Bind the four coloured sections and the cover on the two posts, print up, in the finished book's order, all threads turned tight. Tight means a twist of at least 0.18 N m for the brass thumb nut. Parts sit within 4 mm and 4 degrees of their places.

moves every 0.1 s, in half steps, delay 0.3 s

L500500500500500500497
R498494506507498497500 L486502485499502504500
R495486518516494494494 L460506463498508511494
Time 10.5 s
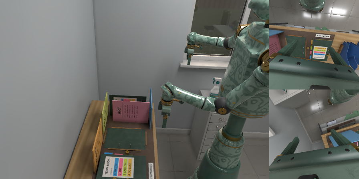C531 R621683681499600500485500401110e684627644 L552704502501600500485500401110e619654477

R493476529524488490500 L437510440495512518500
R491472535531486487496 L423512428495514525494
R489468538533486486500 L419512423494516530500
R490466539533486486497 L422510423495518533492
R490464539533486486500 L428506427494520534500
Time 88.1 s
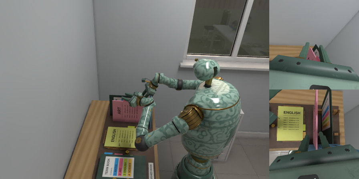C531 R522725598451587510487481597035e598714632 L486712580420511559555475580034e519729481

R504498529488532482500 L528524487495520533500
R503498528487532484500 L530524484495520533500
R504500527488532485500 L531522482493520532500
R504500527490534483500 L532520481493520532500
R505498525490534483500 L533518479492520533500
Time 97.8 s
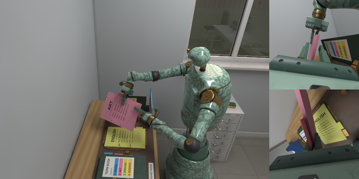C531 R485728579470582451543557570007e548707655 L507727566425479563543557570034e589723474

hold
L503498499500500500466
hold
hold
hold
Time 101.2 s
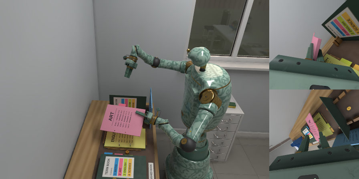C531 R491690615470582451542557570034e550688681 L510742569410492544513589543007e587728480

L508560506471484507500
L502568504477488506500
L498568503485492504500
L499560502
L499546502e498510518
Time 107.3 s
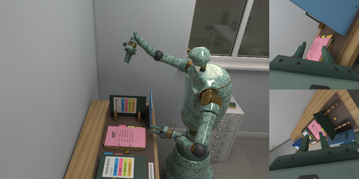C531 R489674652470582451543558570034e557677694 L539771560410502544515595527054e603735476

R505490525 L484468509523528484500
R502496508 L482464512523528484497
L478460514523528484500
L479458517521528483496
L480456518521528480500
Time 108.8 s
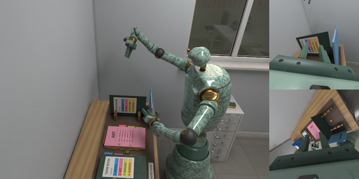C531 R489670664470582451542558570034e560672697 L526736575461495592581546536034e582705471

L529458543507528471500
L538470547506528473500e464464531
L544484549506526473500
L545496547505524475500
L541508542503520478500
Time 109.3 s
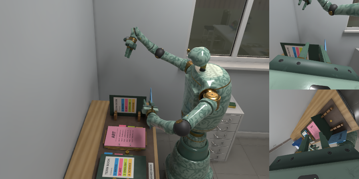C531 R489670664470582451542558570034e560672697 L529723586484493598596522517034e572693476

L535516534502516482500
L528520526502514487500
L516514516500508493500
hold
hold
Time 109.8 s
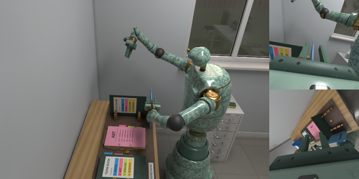C531 R489670664470582451542557570034e560672697 L540725597501491600600502500034e564691485

L501498498500500500500
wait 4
L501500498
hold
hold
hold
L499530502
L498562503
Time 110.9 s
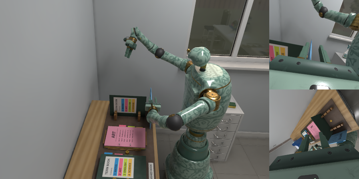C531 R489670664470582451542558570034e560672697 L541726598503491600600500497034e563692487

L498578503
L501572503
L502562501
L502546501
L500526500
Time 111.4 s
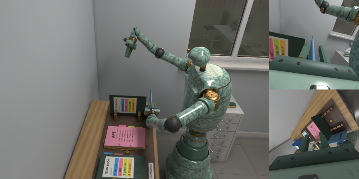C531 R489670664470582451542557570034e560672697 L540738598503491600600500497034e562699490

hold
hold
L503498499500500500466
hold
hold
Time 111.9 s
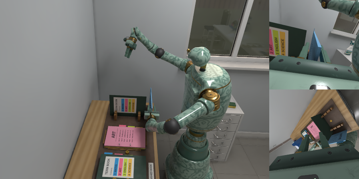C531 R489670664470582451542558570034e560672697 L540747599503491600600500497034e562705493

hold
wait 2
L500466500
L501430498
L506396499506498502500
L509384497511496502500
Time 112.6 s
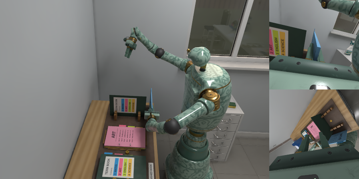C531 R489670664470582451542558570034e560672697 L540746598503491600600500497007e562705493

L511380495514496505500
L513380492515494506500
L514378490518492505500
L511380488519490508500e525478466
L501384484520486513500e525484471
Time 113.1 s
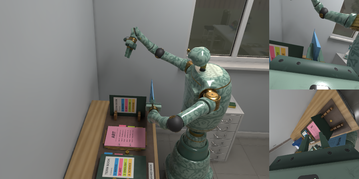C531 R489670664470582451542558570034e560672697 L541723598500489599600501500007e564693485

L488394482518480517500
L472424481513474521500
L458462484507470522500
L451492484503470524500
L452510482499470523500
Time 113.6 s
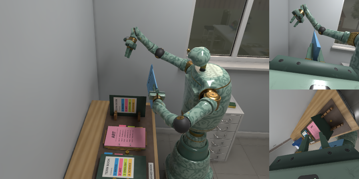C531 R489670664470582451542558570034e560672697 L541693595490475596599510513007e571687476

L459520479497470522500
L464526478495470521500e509528497
L465532476493468522500e509524497
L468536476490468522500
L472540477488470521500
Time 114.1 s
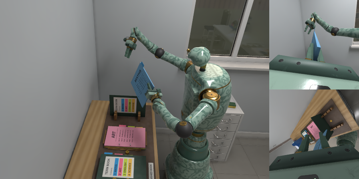C531 R489670664470582451542558570034e560672697 L530691589469472591587529539007e575695474

L476540479487472520500
L477544480485470519500
L479548481483470518500
L482552483482472517500
L484554484480472515500e494514508
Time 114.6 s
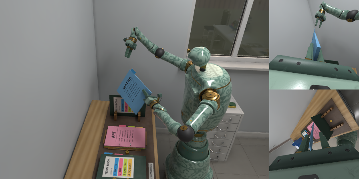C531 R489670664470582451542558570034e560672697 L521701583449475582567549557007e577700473

L487554487478470514500
L489552488478472512500
L491552489476472510500
L491550489476474510500
L491548492476474510500
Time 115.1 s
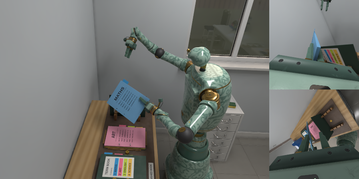C531 R489670664470582451542558570034e560672697 L516716578430482569542567561007e577705474

L491548492476474510500
L491546492474472509500
L494546491473474508500
L496544492474474506500e489530531
L496546492474474506500
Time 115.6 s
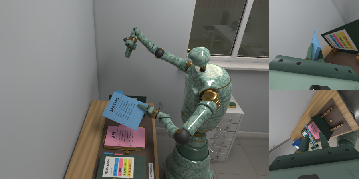C531 R489670664470582451542557570034e560672697 L513730574415490552522582552007e575712479

L496548495474474506500
L496552495472474505500
L499560494472476505500
L499566494473478504500
L501572496479482503500
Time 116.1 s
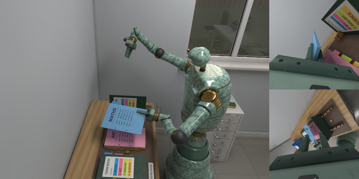C531 R489670664470582451542557570034e560672697 L511743572405497530507594534007e573722488

L501570498486488503500
L501562498
L501550498497498501500
L503528499
hold
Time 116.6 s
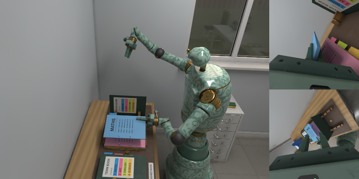C531 R489670664470582451542557570034e560672697 L511761571401499512501599516007e576734498

hold
L502496501498500503500
hold
L500496500497500505500
hold
hold
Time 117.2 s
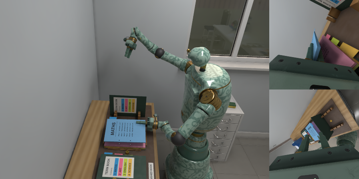C531 R489670664470582451542558570034e560672697 L511768571401500511502599515007e577736501

L503506495498502499500
L507514490498504496500e497488491
L506516492e497492493
L501510496
hold
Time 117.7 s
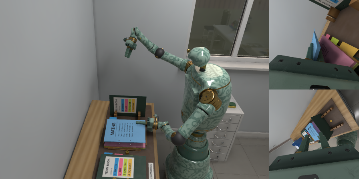C531 R489670665470582451542558570034e560672697 L511769570401501512503599514007e577736500

L500498500
hold
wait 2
L497496501497500501500
L496496499496500499500
L497500498496500499500
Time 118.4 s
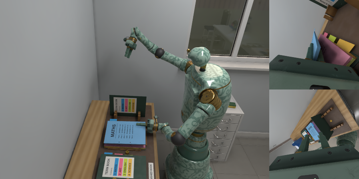C531 R489670664470582451542558570034e560672697 L512771569401502513504599514007e577735500

L499506497
hold
hold
hold
hold
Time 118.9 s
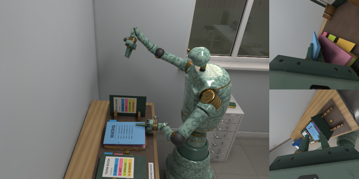C531 R489670664470582451542558570034e560672697 L511772569401504513506599513007e576735500

hold
L504490501499500504500
L506484502501500506500
L506490502
L503500502
L502502501
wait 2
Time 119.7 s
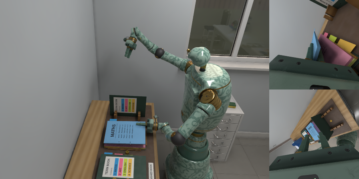C531 R489670664470582451542558570034e560672697 L511771569401503513505599514007e576735499

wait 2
L501498498
L501502498498498503500
L501506498
L502510501
L502512501
L502512501
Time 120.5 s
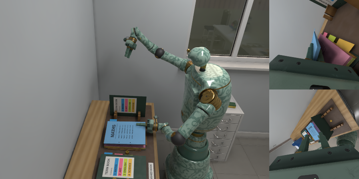C531 R489670664470582451542558570034e560672697 L511772569401503512505599514007e577736500

L502508501
hold
hold
L501502498
hold
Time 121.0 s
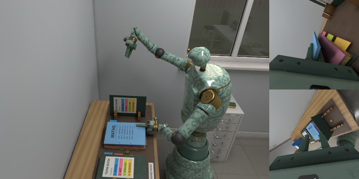C531 R489670664470582451542558570034e560672697 L511774569401501512502599511007e577737502

hold
hold
L500490500
L499482502
L501488503
L502502501
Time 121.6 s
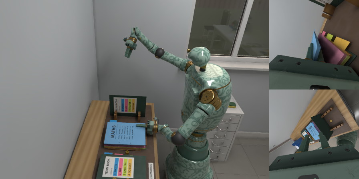C531 R489670665470582451542558570034e560672697 L512775569401501512502599511007e577737502

L502510501
L500508500
L500504500
hold
hold
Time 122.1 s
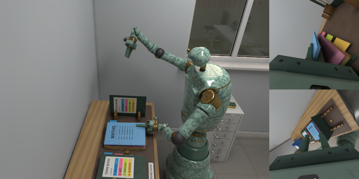C531 R489670664470582451542558570034e560672697 L511775569401503512505599514007e577737501

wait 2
L503498499499500502510
L503498499499500502508
hold
L500498500
L500498500502500501515
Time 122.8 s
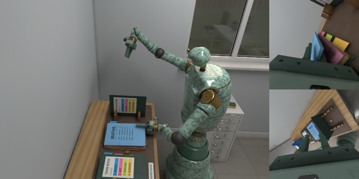C531 R489670664470582451542558570034e560672697 L511775569401503512504599514017e577737502

hold
hold
hold
L503498499500500500515
hold
hold
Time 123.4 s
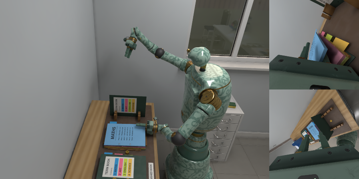C531 R489670664470582451542558570034e560672697 L511775569401502512504599514031e577737502

L500498500
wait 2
L532496495
L567496490
L588496487
L587494486501502498500
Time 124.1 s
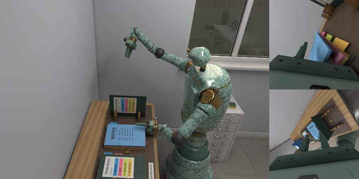C531 R489670664470582451542558570034e560672697 L512775569401502512504599514046e578737502

L569486484509504494500e526496465
L545478480518508491497e513478456
L509470480527510485500
L480464484530512481500
L462458489531510480500
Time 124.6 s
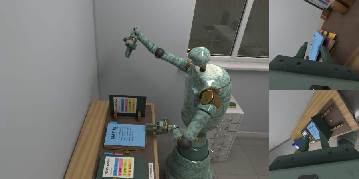C531 R489670664470582451542558570034e560672697 L531773566401505514507598518046e586740494

L456456494532508478497
L451450498533506476500
L450448502531502475500
L452444506531500475500
L457442514530498477497
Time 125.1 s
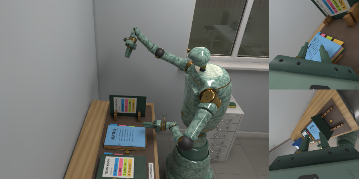C531 R489670664470582451542558570034e560672697 L524763563405516525526587542040e584728483

L460440524530494477500
L463438530530490477500e463474519
L467436538530488477500
L474434545531486480497
L484438556528482483500
